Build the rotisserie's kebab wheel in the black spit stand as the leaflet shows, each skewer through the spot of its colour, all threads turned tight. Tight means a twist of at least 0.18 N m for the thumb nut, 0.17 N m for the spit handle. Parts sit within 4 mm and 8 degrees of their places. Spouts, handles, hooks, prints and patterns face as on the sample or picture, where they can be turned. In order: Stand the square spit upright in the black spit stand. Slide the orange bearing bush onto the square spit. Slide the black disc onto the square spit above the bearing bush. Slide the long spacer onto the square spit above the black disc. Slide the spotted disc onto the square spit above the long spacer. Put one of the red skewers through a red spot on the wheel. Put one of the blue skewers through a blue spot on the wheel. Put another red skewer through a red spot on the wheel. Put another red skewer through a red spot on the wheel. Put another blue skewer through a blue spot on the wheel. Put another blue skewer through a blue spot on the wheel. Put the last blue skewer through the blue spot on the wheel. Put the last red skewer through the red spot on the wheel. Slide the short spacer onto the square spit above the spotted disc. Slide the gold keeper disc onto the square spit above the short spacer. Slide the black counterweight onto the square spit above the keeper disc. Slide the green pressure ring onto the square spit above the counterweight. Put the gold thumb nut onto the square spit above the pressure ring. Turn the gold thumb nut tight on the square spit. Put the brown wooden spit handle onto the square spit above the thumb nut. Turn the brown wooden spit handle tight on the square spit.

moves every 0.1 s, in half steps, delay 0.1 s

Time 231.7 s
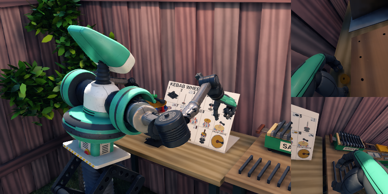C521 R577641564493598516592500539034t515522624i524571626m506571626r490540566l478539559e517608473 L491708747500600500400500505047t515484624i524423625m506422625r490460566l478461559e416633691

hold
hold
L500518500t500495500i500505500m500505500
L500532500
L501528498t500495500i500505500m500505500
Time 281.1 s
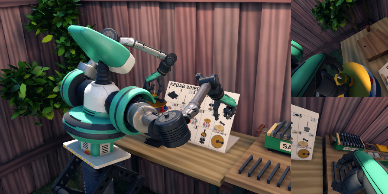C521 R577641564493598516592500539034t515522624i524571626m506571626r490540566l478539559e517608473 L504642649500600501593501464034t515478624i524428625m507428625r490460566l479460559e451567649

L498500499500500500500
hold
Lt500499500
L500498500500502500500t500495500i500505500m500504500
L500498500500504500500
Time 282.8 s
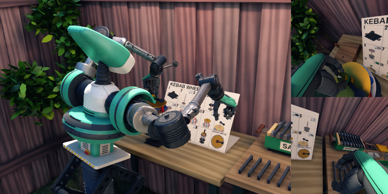C521 R577641564493598516592500539034t515522624i524571626m506571626r490540566l478539559e517608473 L504642648500600501526501403020t518470624i524436625m506435625r490460561l479459555e438566660

L500498500500578500500t497478492r500499497l500500498
L500498500498580499500t497475491i498512496m500510496l500500498
L499498502498580499500t498472489i497514495m500512495r500499498l500499498
L500498500501578498500t498469487i497516494m500513494r500499498e433524545
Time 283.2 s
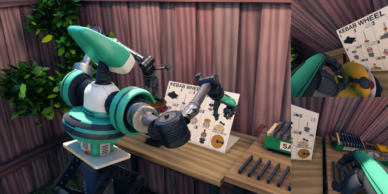C521 R577641564493598516592500539034t515522624i524571626m506571626r490540566l478539559e517608473 L504642648500600500470500405019t518470624i524436625m506436625r490459558l479459552e426569669

L500498500501566498500
L500498500500546500500r499499499
L501500498500484500500t496469487r499498499
hold
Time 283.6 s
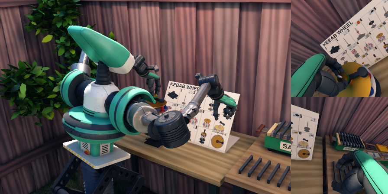C521 R577641564493598516592500539034t515522624i524571626m506571626r490540566l478539559e517608473 L504642648500600500436500423019t520470624i523436625m506437624r490458556l478458551e420572673

hold
hold
hold
L499498502500514500500t498466484i498517493m499515493
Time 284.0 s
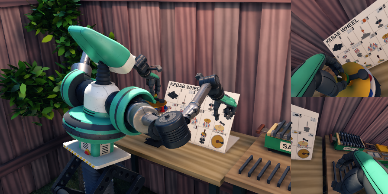C521 R577641564493598516592500539034t515522624i524571626m506571626r490540566l478539559e517608473 L504642648500600500448500415019t517470624i523436625m506435624r490457556l478458551e422571672

L500498504500530500500t498463482i498518493m499517492e471512514
L500498504500540500500
L499498504500540500500t498463482i497518493
L499498502500532500500
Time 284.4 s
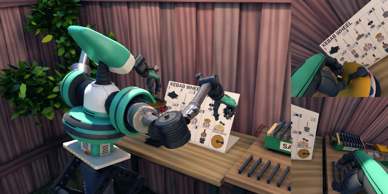C521 R577641564493598516592500539034t515522624i524571626m506571626r490540566l478539559e517608473 L504642648500600500431500427018t518470624i524436625m505436624r490457556l478458551e416575676

L499498502500524500500i497519493
L501498503501518498500
L500500500500494500500t494463482m501515493
hold
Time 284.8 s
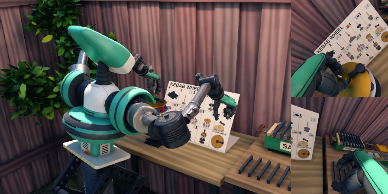C521 R577641564493598516592500539034t515522624i524571626m506571626r490540566l478539559e517608473 L504642648500600500422500438018t520469624i523436625m505437624r490457556l478458551e414577678

hold
hold
Lt493463482
L502500501500498500500t496477491i498512496m500510496
L502498501500490500500t499496499i500502499m500502499
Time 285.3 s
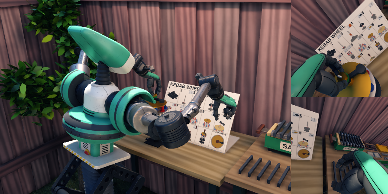C521 R577641564493598516592500539034t515522624i524571626m506571626r490540566l478539559e517608473 L504642648500600500426500433019t519470624i524436625m506436624r490457556l478458551e415576677

L502498501501482498500t500501500i500499500m500499500
L503500499501476498500t500501500i500498500m500498500
L503500499500478500500t500501500i500498500m500498500
L500500500500488500500i500497500m500497500
